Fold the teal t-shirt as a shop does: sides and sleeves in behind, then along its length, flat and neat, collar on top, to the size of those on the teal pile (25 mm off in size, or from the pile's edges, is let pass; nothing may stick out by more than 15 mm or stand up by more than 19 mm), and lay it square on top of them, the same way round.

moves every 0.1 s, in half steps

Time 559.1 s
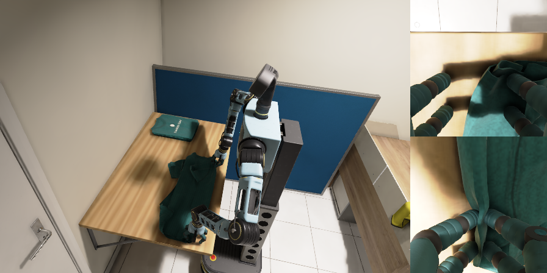C538 R544808567480598503404479517000t518495632i519511633m481510633r481493633e571697613 L511808427494600501402494518052t518534631i519466631m481466631r481534631e554709379

L500502500t500495500i500505500m500505500r500495500
L498502500
L496502500t500495500i500505500m500505500r500495500
L496500502500500502500t500495500i500505500m500505500r500495500
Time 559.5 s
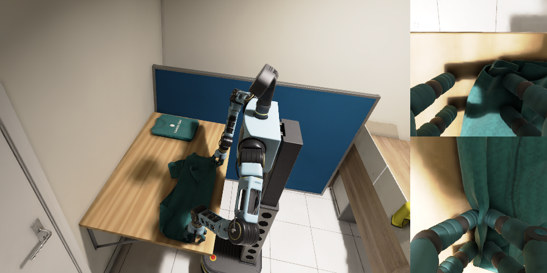C538 R544808567480598503404479517000t518495632i519511633m481510633r481493633e571697613 L510808427494600501402494518044t518530631i519470631m481470631r481530631e554709379

L496500502t500495500i500505500m500505500r500495500
L496502502502500502500t500495500i500505500m500505500r500495500
L496502500502500502500t500495500i500505500m500505500r500495500
L496502500t500495500i500505500m500505500r500495500
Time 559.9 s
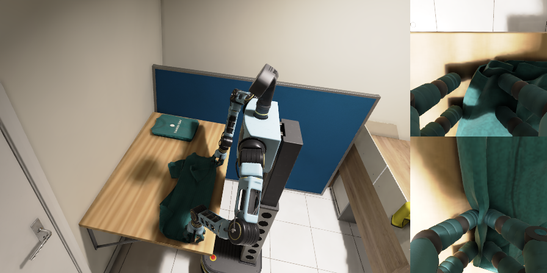C538 R544808567480598503404479517000t518495632i519511633m481510633r481493633e571697613 L509808427492600501402492518033t518525631i519476631m481476631r481525631e554709379

L496500500500500502500t500495500i500505500m500505500r500495500
L496500502500500502500t500495500i500505500m500505500r500495500
L496500502t500495500i500505500m500505500r500495500
L496502502502500502500t500495500i500505500m500505500r500495500
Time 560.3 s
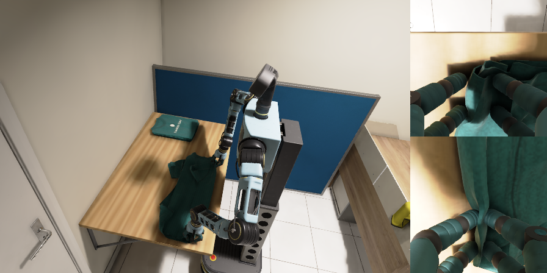C538 R544808567480598503404479517000t518495632i519511633m481510633r481493633e571697613 L508808428491600501402491518022t518520631i519482631m481481631r481519631e553710379

L496502502t500495500i500505500m500505500r500494500
L496502502502500502500t500495500i500505500m500505500r500494500
L496500502500500502500t500495500i500505500m500505500r500494500
L496500500500500502500t500495500i500505500m500506500r500494500
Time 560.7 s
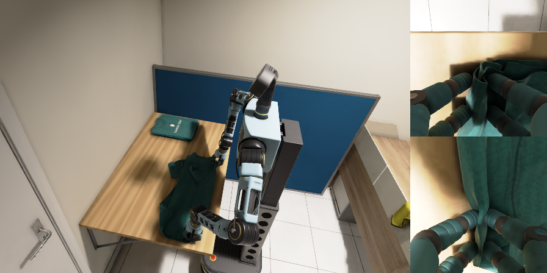C538 R544808567480598503404479517000t518495632i519511633m481510633r481493633e571697613 L507808428489599502402489518011t518515631i519487631m481486632r481514631e553710379

L496502500500500502500t500495500i500505500m500506500r500494500
L496502500502500502500t500495500i500505500m500507500r500494500
L496502502502498504500t500495500i500506500m500507499r500494499
L496502500t500494500i500506500m500508499r500493499
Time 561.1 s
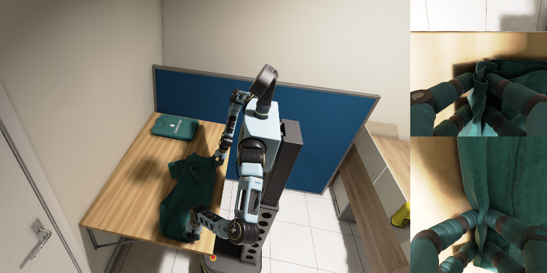C538 R544808567480598503404479517000t518495632i519511633m481510633r481493633e571697613 L506808428487599502402487518004t518511632i519490632m481489633r481509632e553710379

L496502500t500494499i500507499m500509498r500493499
L498502500500500502500t500499499i500503498m500504498r500493499
Lt500492497i500513494m500514494r500488495
Lt500481490i500530482m500531482r500472483
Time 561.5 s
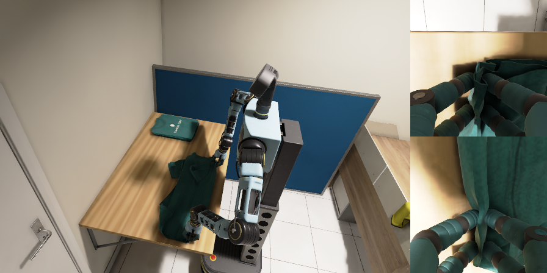C538 R544808567480598503404479517000t518495632i519511633m481510633r481493633e571697613 L505808428486599502403486518002t518509631i519491632m481490633r481508633e554710379

Lt500471482i500542468m500543467r500460468
Lt500470479i500545462m500545462r500457462
Lr500458463
Lt500470480i500544463
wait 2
R494490501 L500488498
R488478505 L500474500500500502500
R479468508 L500462502502500504500
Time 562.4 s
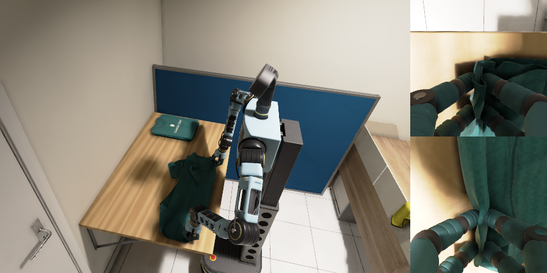C538 R543806567480598503404479517000t518495632i519511633m481510633r481493633e571696614 L505806428486599502403486518000t519508631i519492632m481491632r481507632e554709379

R477462510 L500454502
R475456510e503470510 L500448502502500504500
R473452512e505468510 L500444504502500504500
R471448512e507466511 L498440504501500506500
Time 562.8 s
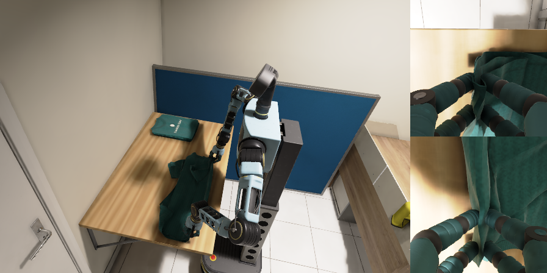C538 R538799569480598503404479517000t518495632i519511633m481510633r481493633e572691616 L505798429484599503403483517000t519508631i519492632m481491632r481507632e553703375

R467446513 L496436504
R465442511 L496434504499500506500
R463438511 L492432503501500506500
R461434511502500502500 L488430503501500506500
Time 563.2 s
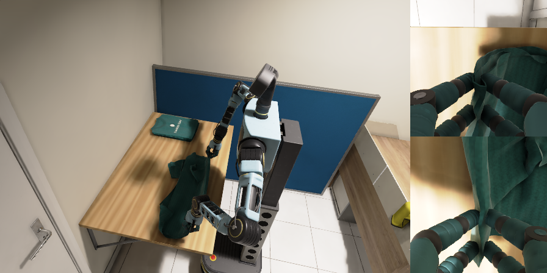C538 R532790571480598503404479517000t518495632i519511633m481510633r481493633e574686618 L504787429480598503404480517000t519508631i519492632m481491632r481507632e551695372

R459432511 L484428503
R455430508502500504500 L478426504500500504500
R455426508 L469424505501500506500
R453422508499500506500 L461424507
